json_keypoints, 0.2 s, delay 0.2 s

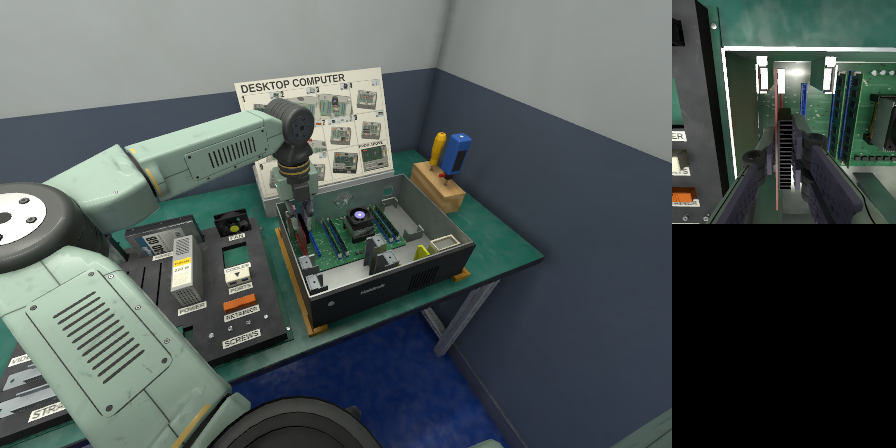R 701 -118 69, 1 0 -100, 1 -100 0, 13. Base. Camera 233 -30 512, 67 -26 -69, -36 -93 0
{"arm": {"points": [700.0, -118.8, 188.6, 700.7, -101.7, 68.6, 701.0, -134.8, 68.5]}, "base": [0.0, 0.0, 0.000]}

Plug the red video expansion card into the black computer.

{"arm": {"points": [698.8, -118.5, 181.2, 699.7, -108.1, 61.2, 699.9, -128.1, 61.2]}, "base": [0.0, 0.1, 0.000]}
